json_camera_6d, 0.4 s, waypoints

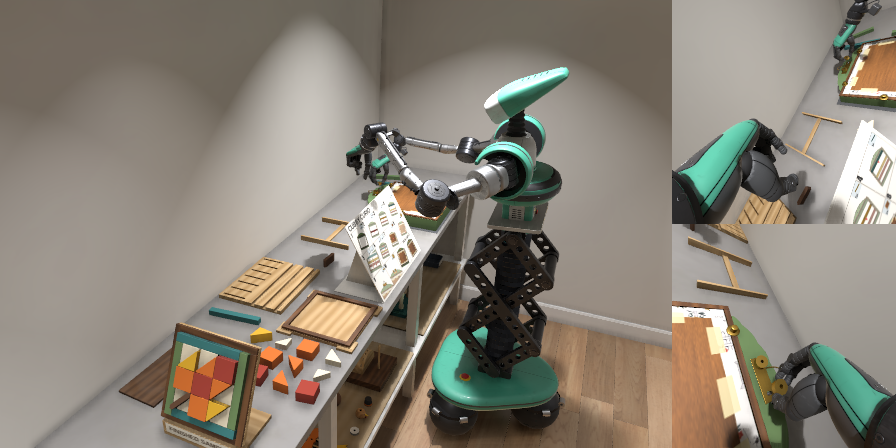R 209 -202 2697, 0 90 43, -96 12 -24, 17, tips 15 29 124, 24 62 125, 6 62 125, -10 43 56, -22 42 51. L 96 -188 2096, 0 90 43, 52 37 -77, 20, tips 15 -22 124, 15 -71 125, 6 -43 74, -10 -41 66, -21 -39 60. Base. Camera 1089, 0 -90 -43
{"right": {"position": [0.209, -0.202, 2.697], "rotation": [0.269, 0.410, -0.872, -0.963, 0.116, -0.242], "gripper": 0.017, "thumb": [0.015, 0.029, 0.124], "index": [0.024, 0.062, 0.125], "middle": [0.006, 0.062, 0.125], "ring": [-0.010, 0.043, 0.056], "little": [-0.022, 0.042, 0.051]}, "left": {"position": [0.096, -0.188, 2.096], "rotation": [0.856, -0.228, 0.463, 0.516, 0.370, -0.772], "gripper": 0.020, "thumb": [0.015, -0.022, 0.124], "index": [0.015, -0.071, 0.125], "middle": [0.006, -0.043, 0.074], "ring": [-0.010, -0.041, 0.066], "little": [-0.021, -0.039, 0.060]}, "base": [0.000, 0.000, 0.000]}

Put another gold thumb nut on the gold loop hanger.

{"right": {"position": [0.212, -0.189, 2.705], "rotation": [0.268, 0.410, -0.872, -0.963, 0.116, -0.242], "gripper": 0.002, "thumb": [0.015, 0.040, 0.121], "index": [0.022, 0.054, 0.123], "middle": [0.006, 0.057, 0.122], "ring": [-0.011, 0.043, 0.056], "little": [-0.021, 0.041, 0.051]}, "left": {"position": [0.096, -0.188, 2.096], "rotation": [0.856, -0.228, 0.463, 0.516, 0.370, -0.772], "gripper": 0.020, "thumb": [0.015, -0.023, 0.124], "index": [0.015, -0.072, 0.125], "middle": [0.006, -0.044, 0.074], "ring": [-0.010, -0.041, 0.065], "little": [-0.021, -0.039, 0.060]}, "base": [0.000, 0.000, 0.000]}
